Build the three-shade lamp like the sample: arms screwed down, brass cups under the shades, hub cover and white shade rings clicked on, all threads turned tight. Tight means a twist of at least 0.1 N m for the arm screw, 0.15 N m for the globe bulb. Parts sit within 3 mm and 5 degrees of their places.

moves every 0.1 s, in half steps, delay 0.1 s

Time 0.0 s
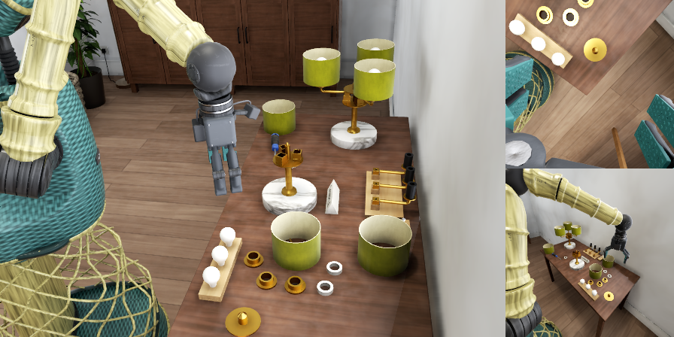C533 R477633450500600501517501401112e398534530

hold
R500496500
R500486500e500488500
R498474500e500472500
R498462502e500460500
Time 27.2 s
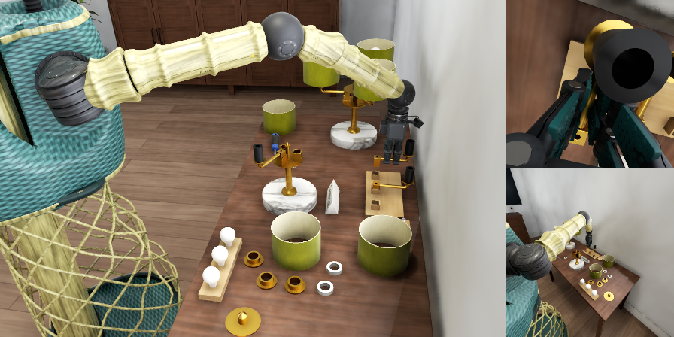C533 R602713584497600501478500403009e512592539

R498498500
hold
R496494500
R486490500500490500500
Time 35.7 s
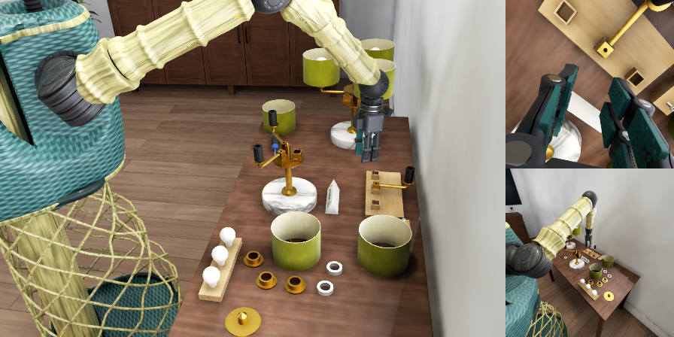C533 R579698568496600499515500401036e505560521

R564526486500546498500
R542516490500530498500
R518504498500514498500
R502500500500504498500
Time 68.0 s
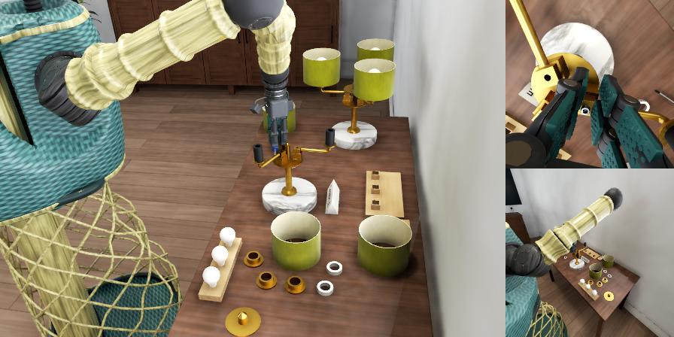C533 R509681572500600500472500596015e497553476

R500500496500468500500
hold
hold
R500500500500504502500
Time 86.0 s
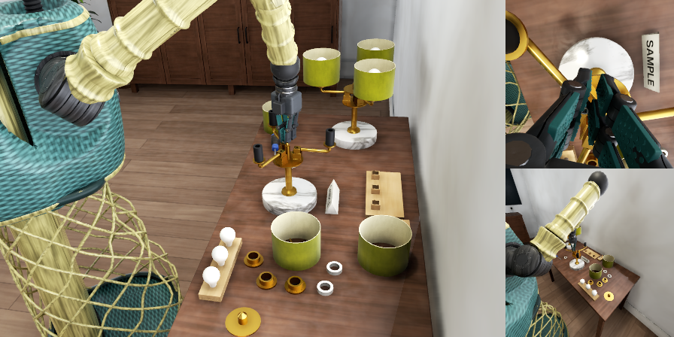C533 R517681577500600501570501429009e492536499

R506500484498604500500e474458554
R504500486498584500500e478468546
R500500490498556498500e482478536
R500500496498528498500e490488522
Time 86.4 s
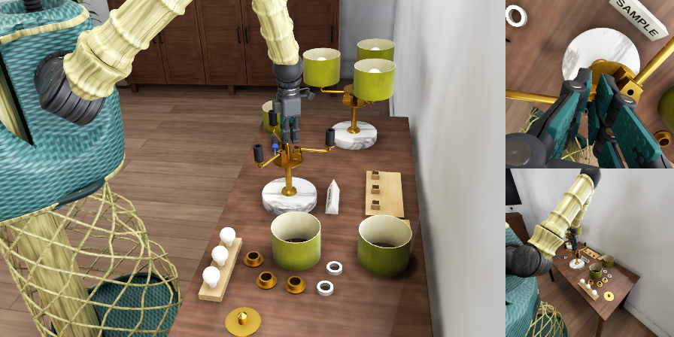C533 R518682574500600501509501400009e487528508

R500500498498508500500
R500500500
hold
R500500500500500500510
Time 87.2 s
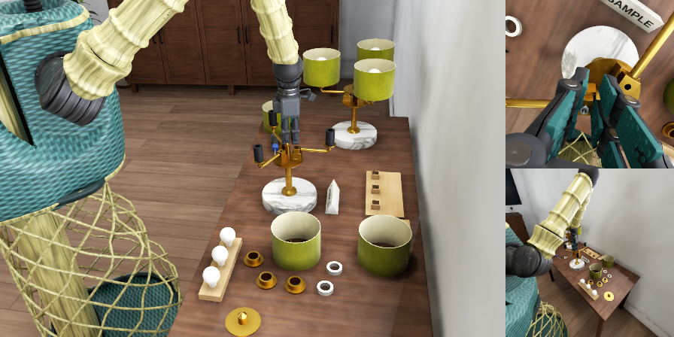C533 R518681574500600500502500400015e486527510

R498500504500480500500
R498500506500460500500
R496500512500430500500
R494500516500404500500e526538454
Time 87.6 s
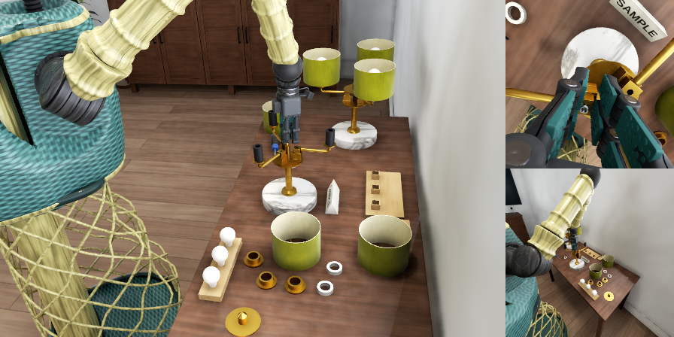C533 R518681575500600500523500403015e487528508

R492500516500394500500e528544448
R488502514502392500500e524542452
R484500512502390500500e520538456
R482502508500390500500e518538458
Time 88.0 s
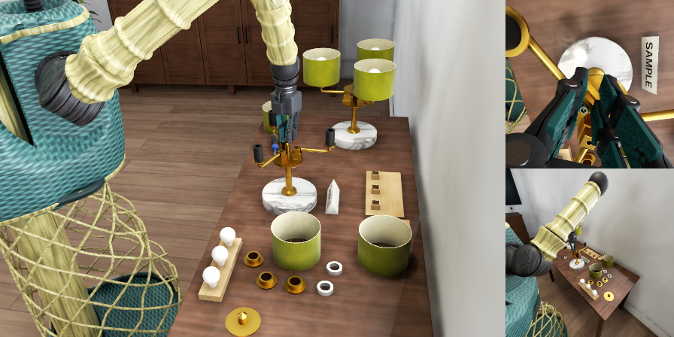C533 R516681578500600500586500448015e492536499

R482500504500392500500e514536460
R482500500502392502500e512534460
R482500496502392502500e510530460
R482500494502392500500e508528462
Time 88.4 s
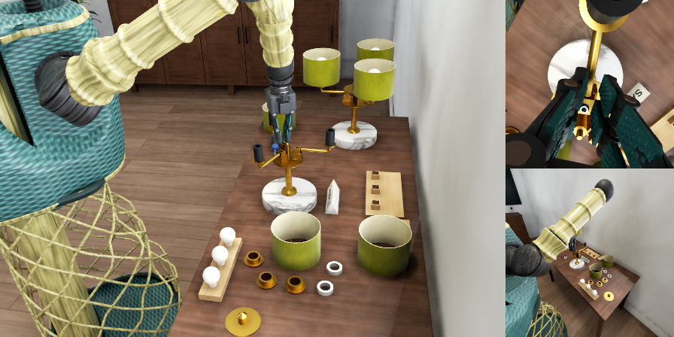C533 R512681578500600500596500527015e496544490

R482500490500390500500e508532460
R486500486500392500500e506530460
R492500486500394500500e504528462
R494500484500396500500e502526464
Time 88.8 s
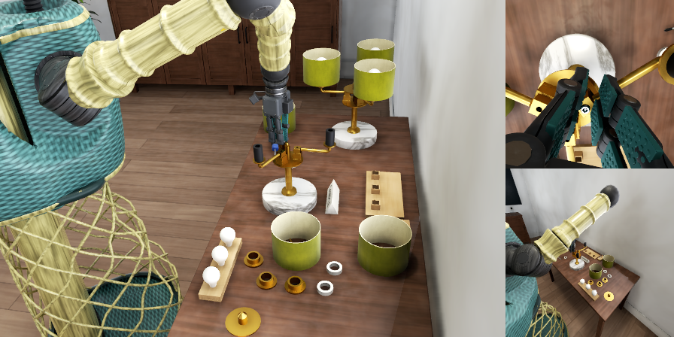C533 R509681576500600500547500588015e497550482

R496500484500396502500e502526464
R500500484500398502500e500522466
R502500486500416500500e500518472
R502500492502440500485
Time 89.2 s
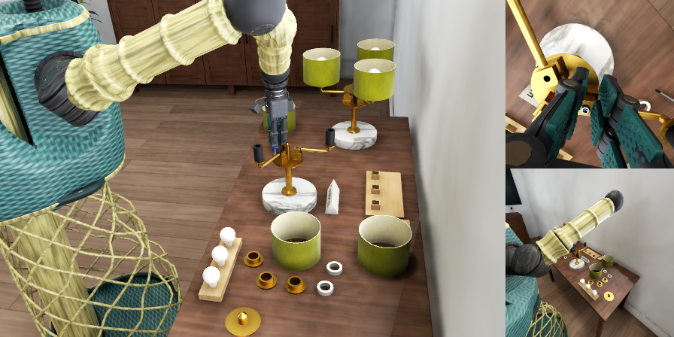C533 R509681572500600500474500596015e497556474

R502500496500466500500
hold
R500500500500498500500
R500500500500502500500
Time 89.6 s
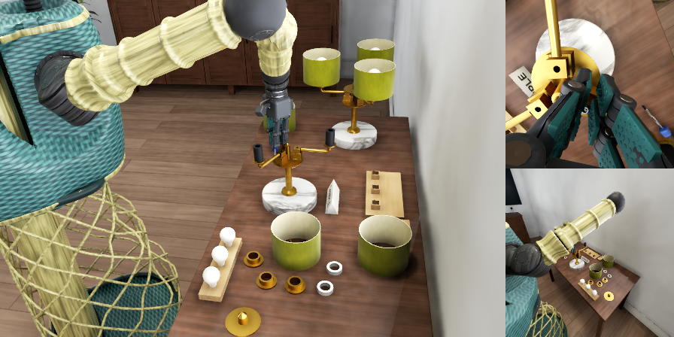C533 R509681571500600500454500589009e497557472

R498500502500516500500
R498500506500536500500
R496500510498564500500e500486520
R498500514498588500500e502486528
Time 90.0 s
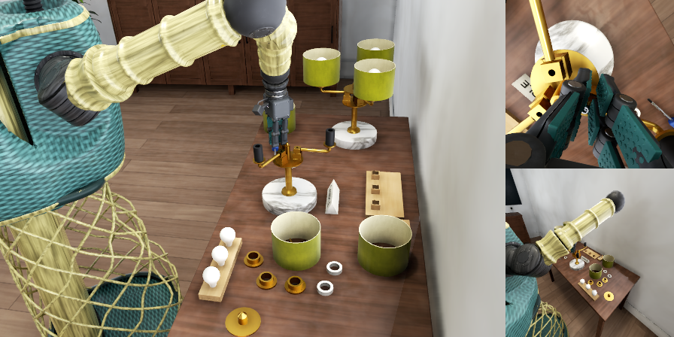C533 R509681572500600500471500596009e497556473

R500500518500600500500e500478534
R504500518500604500500e500476536
R506500516500606500500e498476536
R510500514500608498500e496474536
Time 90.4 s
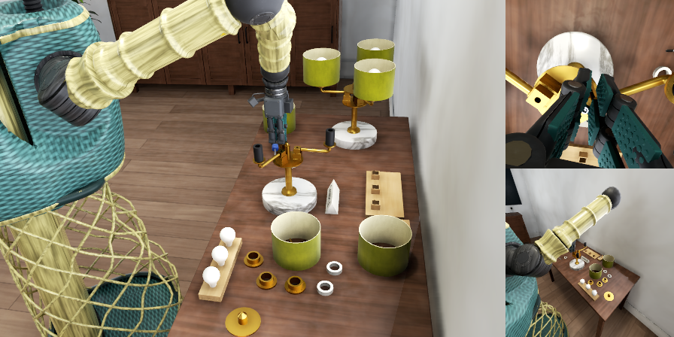C533 R509681576500600500543500590009e497552479

R512500512498608498500e494472538
R516500510498608500500e494472538
R518500506500610500500e492470538
R518500504500610498500e488464538
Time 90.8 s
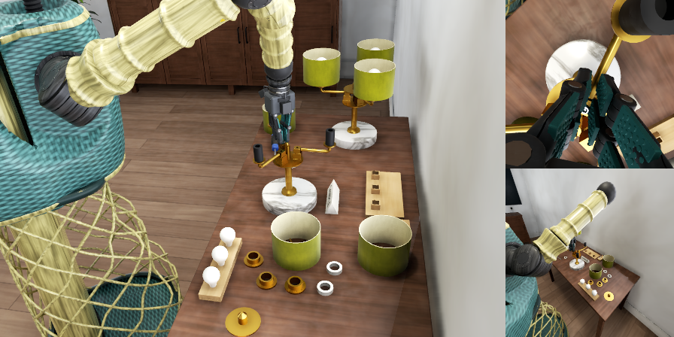C533 R512681578499600500595501530009e497547487

R518500500498608498500e486466540
R518500496498608498500e484466540
R516500492498608498500e482462542
R514500490498608498500e480460546
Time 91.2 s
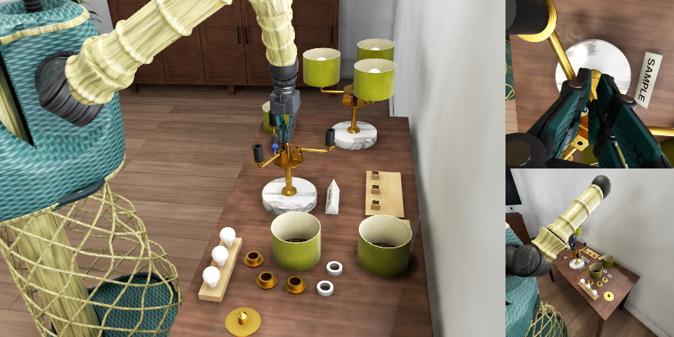C533 R515681578499600500587501451009e494540494

R512500486498608498500e478458548
R508500484498608500500e474456552
R506500486498592500500e476462550
R502500490498568500500e482472540
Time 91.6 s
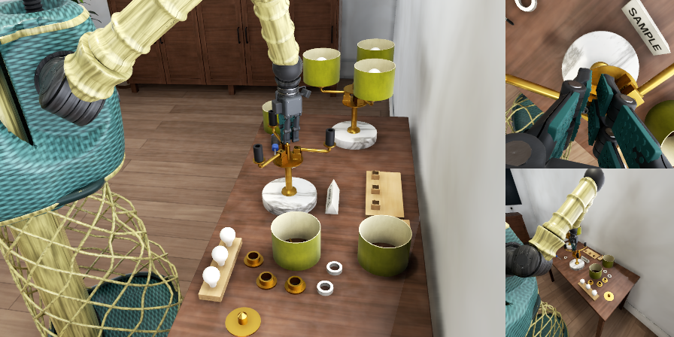C533 R518681575500600501526501404009e489531503

R500500494498540498500e488482528
hold
R500500500498502500500
hold
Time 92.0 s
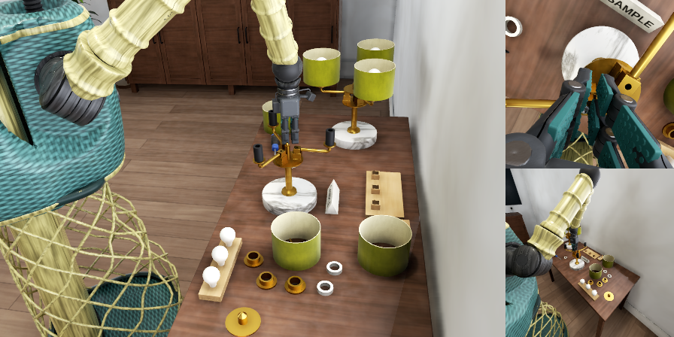C533 R518681574500600500502500400009e487527509

R500500500500500500510
R500500500500500500506
hold
R500500502500488500500
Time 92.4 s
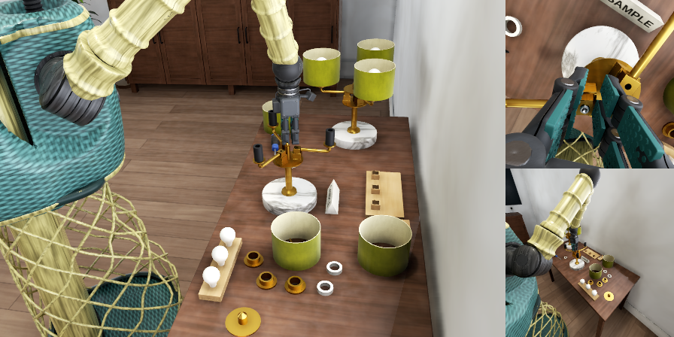C533 R518681574500600500502500400015e487528509

R498500506500468500500
R498500512500440500500
R496502516500414500500e524536456
R492502514500398500500
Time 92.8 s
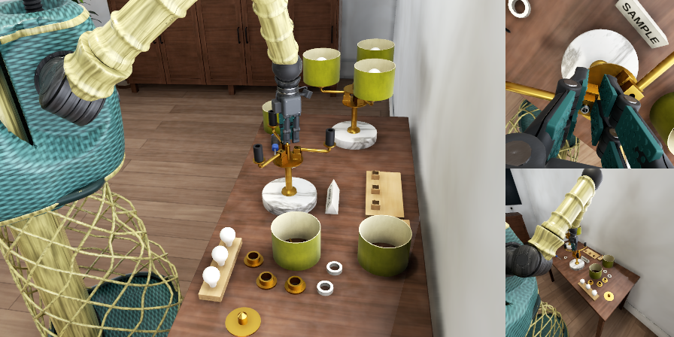C533 R518681576500600500534500406015e488530506

R488500512502392500500
R486500512502390500500e522542454
R482502510500390500500e520542456
R482502506500392500500e516538462
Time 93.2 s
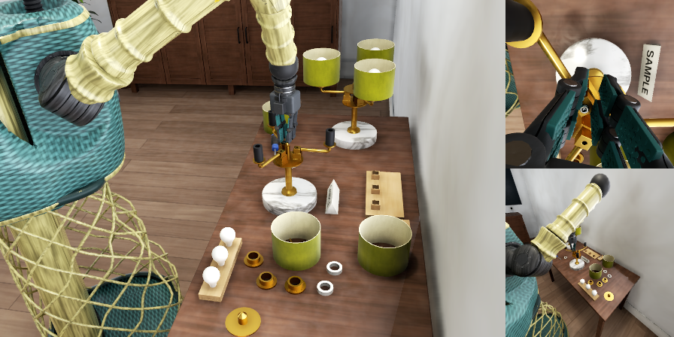C533 R515681578500600500591500459015e493538496

R482500502500392502500e514534462
R482500498502392502500e512532462
R482502496502390500500e508530462
R482500490502390500500e506530462
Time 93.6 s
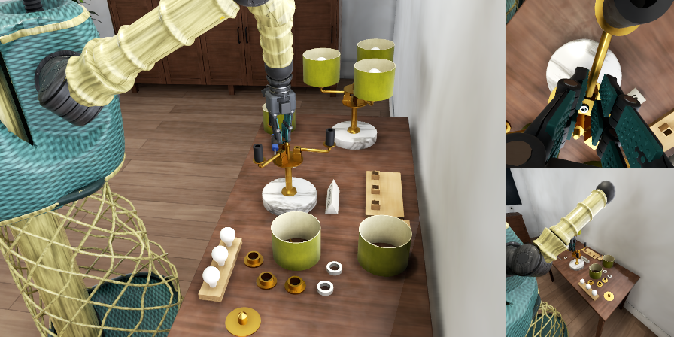C533 R511681578500600500593500538015e496546488

R486500488500392500500e506530460
R490502486500394500500e504528462
R492502484500394502500e502526464
R496500484500396502500e502526464
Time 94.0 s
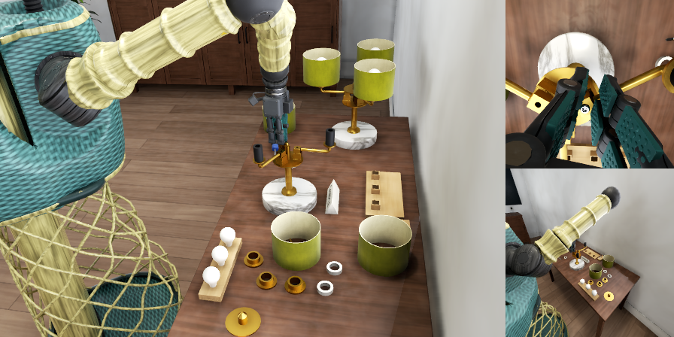C533 R509681575500600500536500593015e497552480

R500500484502398500500e502528462
R502500486502408500500e502534458
R502500488500428500500e502532468
R502502492500454500485
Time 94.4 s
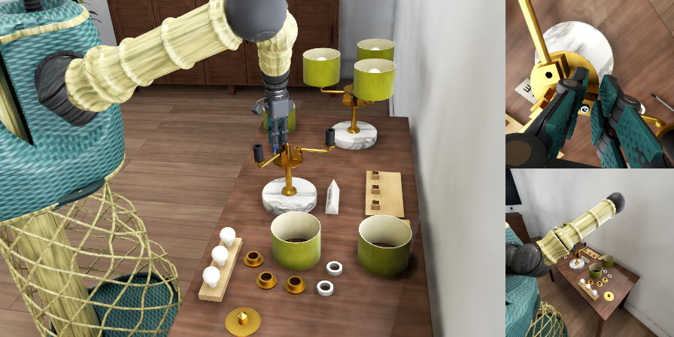C533 R509681572500600500467500594015e498558472

R500500500500480500500
R500500502
hold
R500500502500510500500
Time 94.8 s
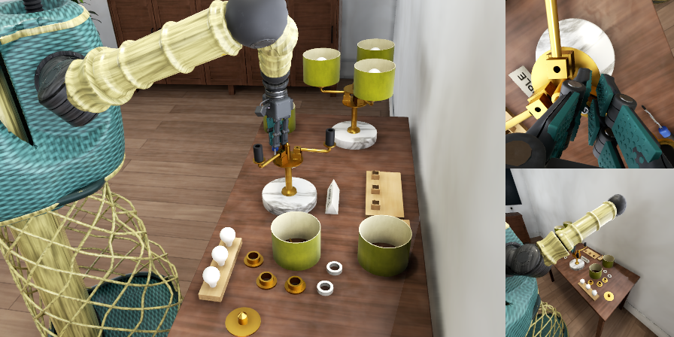C533 R509681571500600500453500588009e498560469

R498500504500528500500
R498500510500552500500e496466530
R498500514500580500500e494450550
R500500516498598500500e496456550
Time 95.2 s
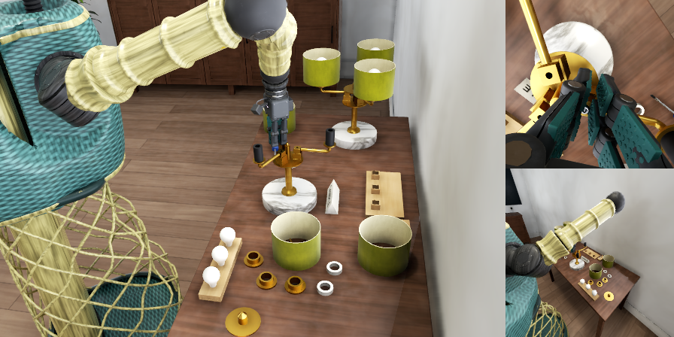C533 R508681572500600500479500598009e498557472

R502500518498604500500e496466544
R506500516500606500500e496472542
R510500516500608498500e496472540
R512500514498610498500e494470542
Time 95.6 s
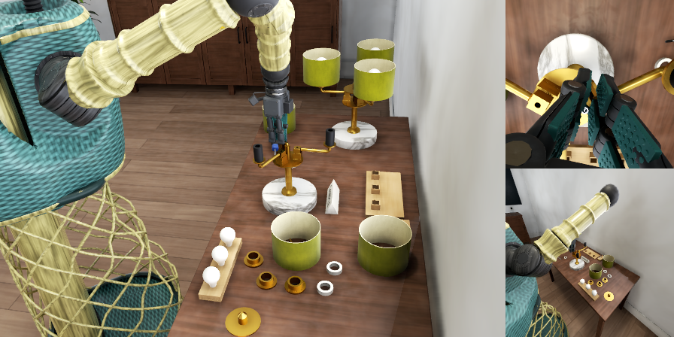C533 R509681576499600500554500584009e497549482

R516500510498610498500e492468542
R518500508500608498500e490468542
R518500504500608498500e488466542
R518500500498608498500e486464544
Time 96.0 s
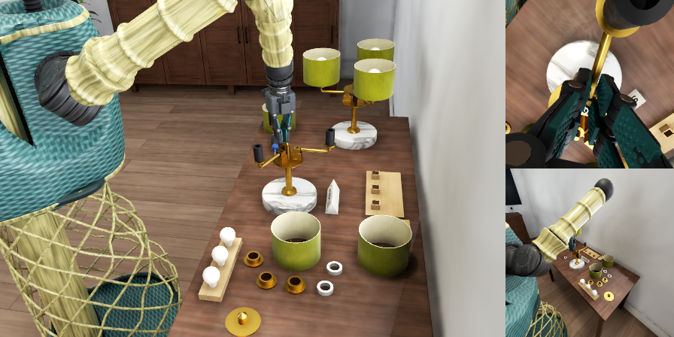C533 R512681578500600500598500519009e495543490

R518500496498610498500
R518500492498610498500
R516500490498608500500e478460550
R512500488498608500500e476462550
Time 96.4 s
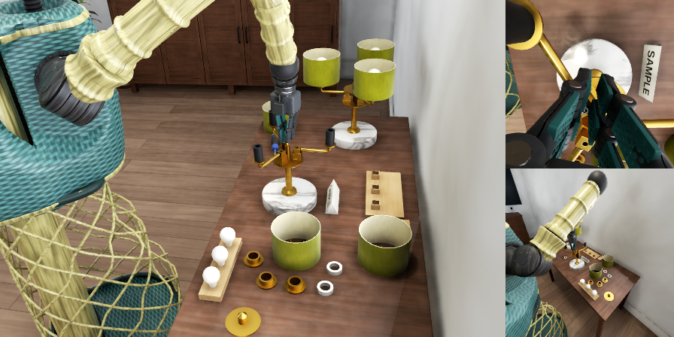C533 R516681578500600501581501441009e492535500

R510500484498608498500e474460554
R506500484498600498500e472460556
R502500488496576498500e478470548
R500500492496550500500e484480536
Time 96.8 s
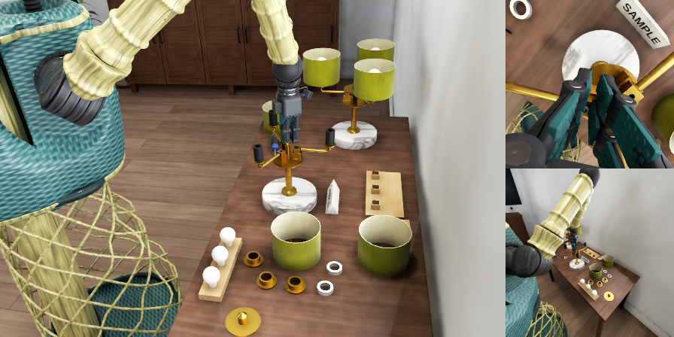C533 R518682575500600501518501402009e487528509

R500500496498524500500
R500500498500508500500
hold
hold
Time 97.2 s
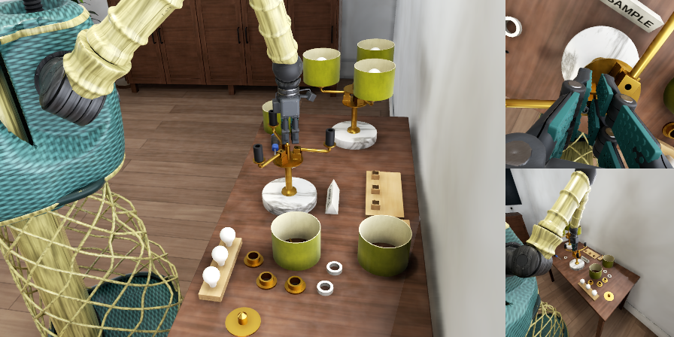C533 R518682574500600500501500400009e485525514

R500500500500498500510
R500500500500498500506
R500500500500500500500
hold
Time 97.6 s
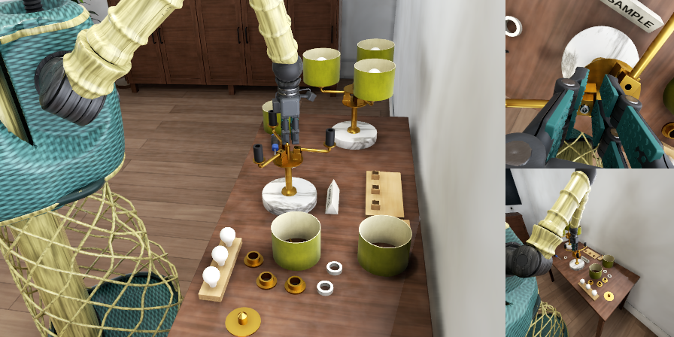C533 R518681574500600500502500400015e485525514

R500500502500494500500
R498500504500476500500
R498500508500454500500
R496500514500424500500e522528460
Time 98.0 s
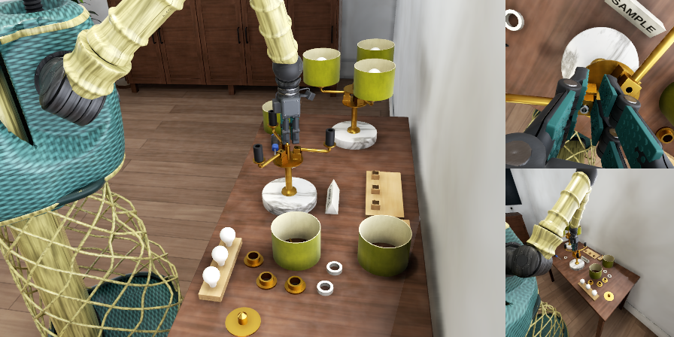C533 R518681574500600500514500401015e485526513

R494500516500402500500e528538448
R490500516500392500500e528542446
R486502514502390500500
R484500512502392502500
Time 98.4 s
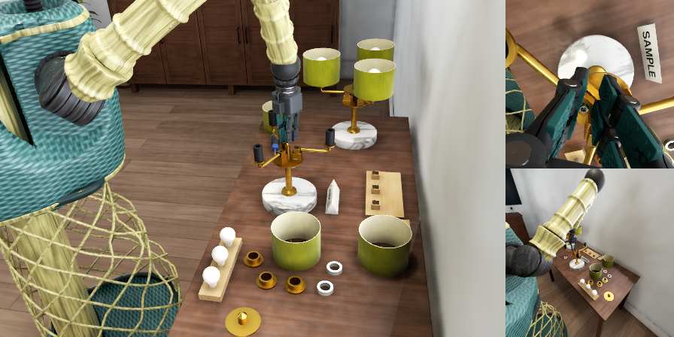C533 R516681577500600499576499435015e490533503

R482500508500392502500e520538454
R482502502500392500500e518538454
R482500498502392500500e512534456
R480500496502390500500e510534458
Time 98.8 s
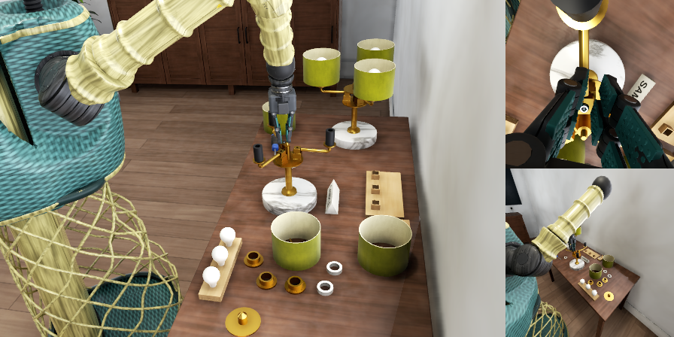C533 R513681578500600499599500511015e495541494

R482500494502390500500e510534458
R486500490500392502500e510534458
R488500486500392502500e506530460
R490502484502394500500e502524460
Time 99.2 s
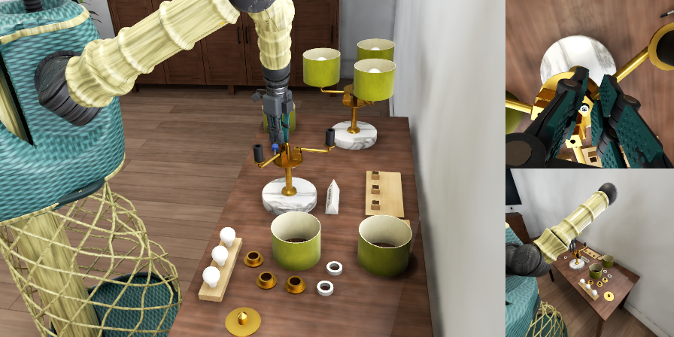C533 R509681576500600500561501580015e497548485

R494500484502396500500e502526462
R498500484500396500500e502528464
R502502484500400500500e502526466
R502500488500420500500e502520474
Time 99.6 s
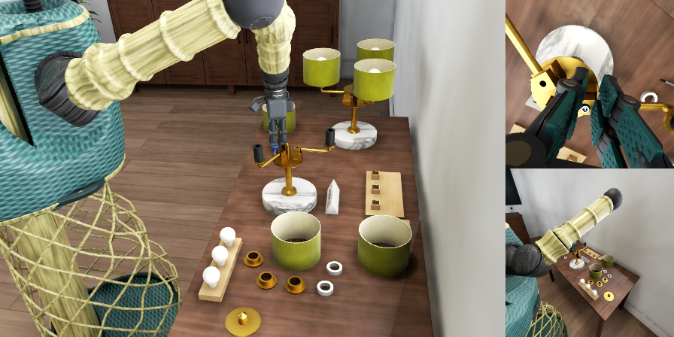C533 R508681573500600500487500599015e497553476

R502500492500446500485
R500500498500472500500
R500500502500490500500
hold
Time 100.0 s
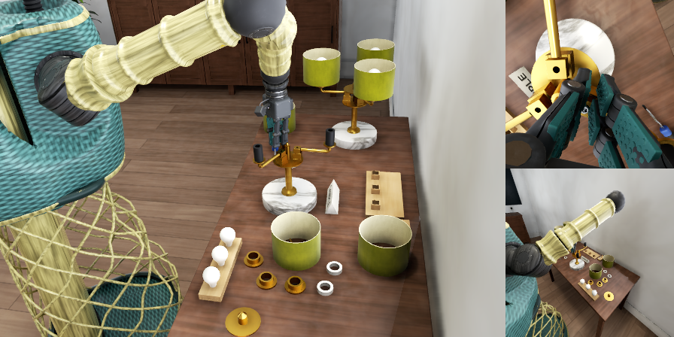C533 R509681571500600500453500589010e497556472

R500500500500504500500
R500500504500520500500
R498500506500542500500
R498500512500570500500e500486520
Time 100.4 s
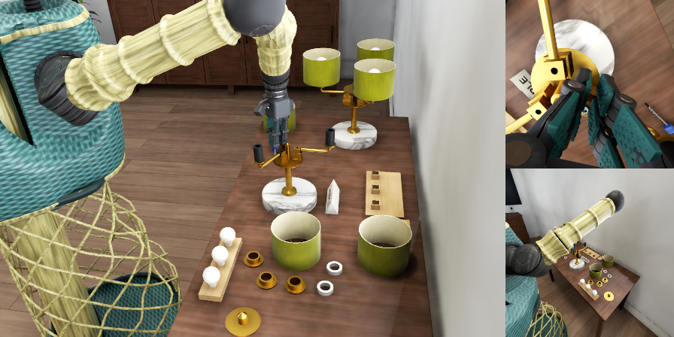C533 R509681571500600500462500593009e497556473

R498500516500592500500e500482528
R502500518500604500500e500480534
R504500518500606500500e498476538
R508500516500606500500e496474540
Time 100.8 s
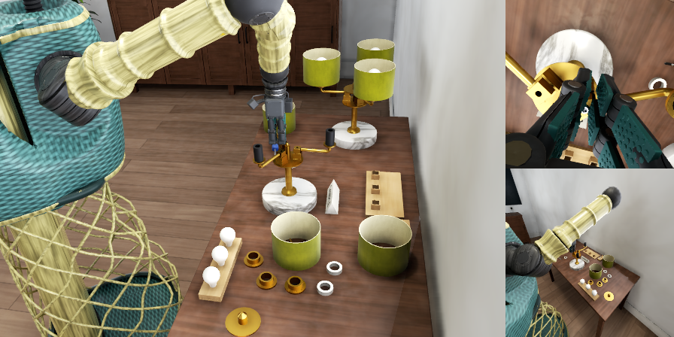C533 R508681575500600500529500596009e497552479

R512500514498608500500e496472540
R514500512498610498500e494472540
R516500510498610498500
R518500506500610498500
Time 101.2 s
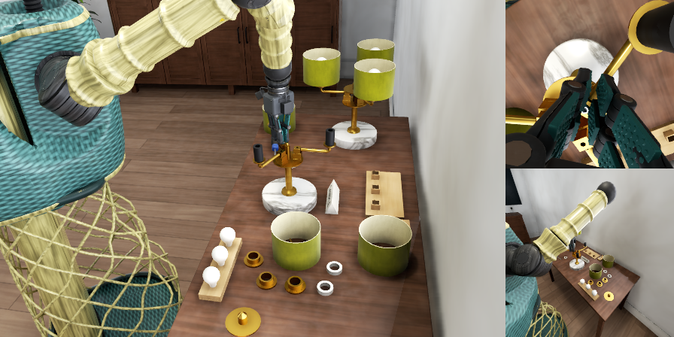C533 R511681578499600500589501545009e496546487

R518500502500608498500e488466540
R518500498498608498500e486466540
R518500494498608498500e482464544
R516500492498610498500e480460548
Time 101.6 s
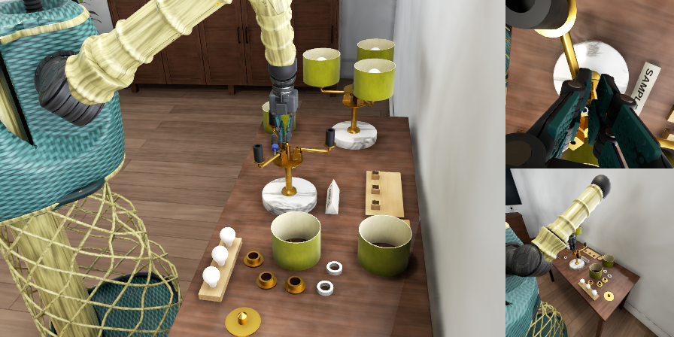C533 R515681578500600501594501466009e494540495

R514500488498610498500e478458550
R512500486498608500500
R508500484498606500500
R504500486498588500500e474464550
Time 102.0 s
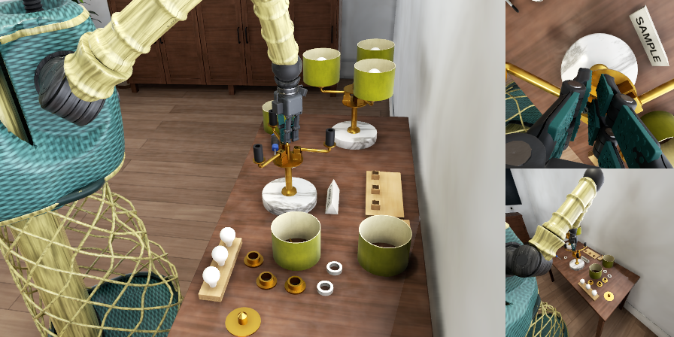C533 R518682576500600501540501408009e490531504

R500500490498562498500e480476538
R500498494498534498500e488486526
hold
hold
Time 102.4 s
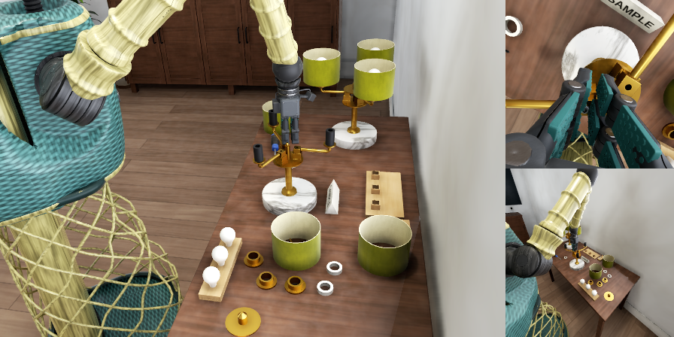C533 R518682574500600500501500400009e485526512

hold
R500500500500500500510
R500500500500500500506
hold
R500500500
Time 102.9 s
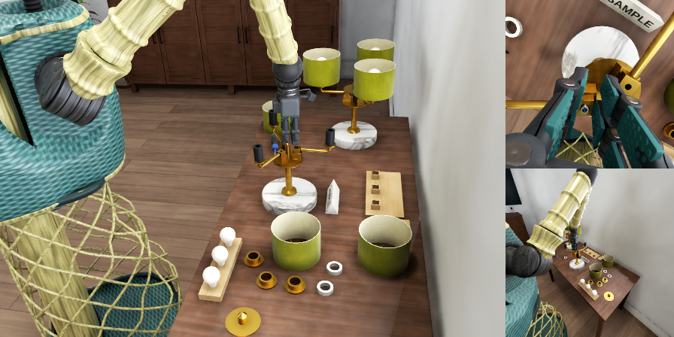C533 R518682574500600500501500400017e485526512

hold
hold
R498500504500480500500
R498500508500454500500
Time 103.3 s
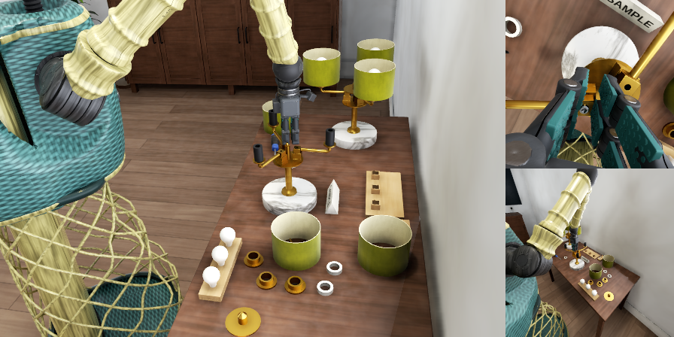C533 R518682574500600500503500400015e485526512

R496500514500424500500e522530460
R494500514500406500500e526538450
R494500512500416500500e522532458
R494500508500442500485e514524472
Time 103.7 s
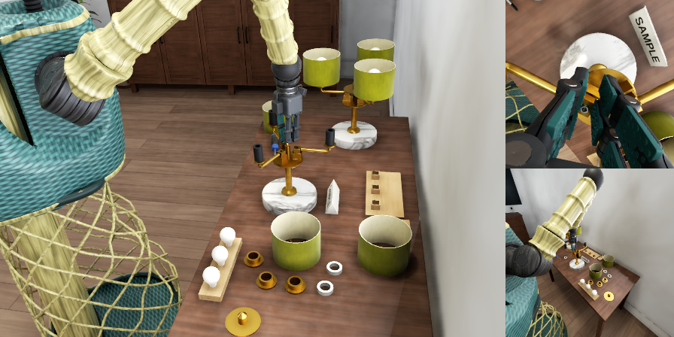C533 R517681576500600500557500418015e489531505

R496500506500470500500e508512486
hold
hold
R500500500500504500500
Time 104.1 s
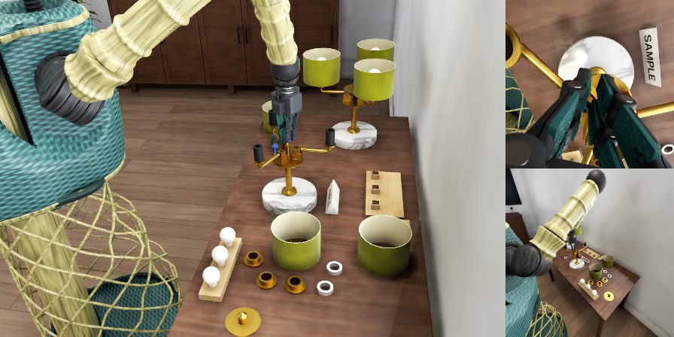C533 R516682577500600500572500431009e491534501

R502500498500520500500
R504500494500544500500
R506500490500576500500e482472534
R506500486498596500500e476464546
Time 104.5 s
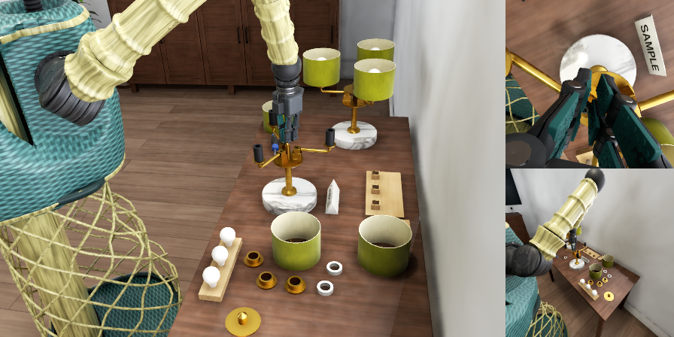C533 R517682576500600500554501416009e490533503

R504500488498584498500e476468548
R502500490498558498500
R500498496498530498500
hold
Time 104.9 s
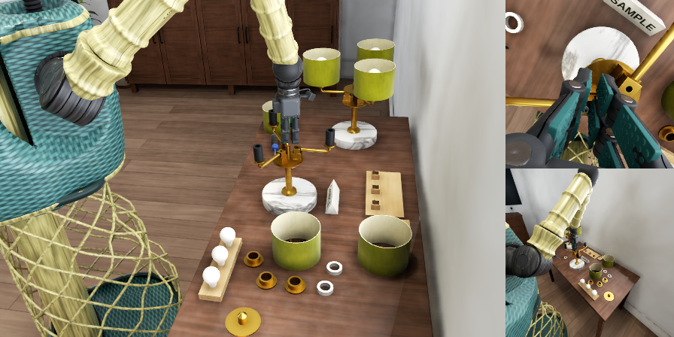C533 R518682574500600500504500400009e486527511

R500500500500502500500
hold
R500500500500500500510
R500500500500500500506
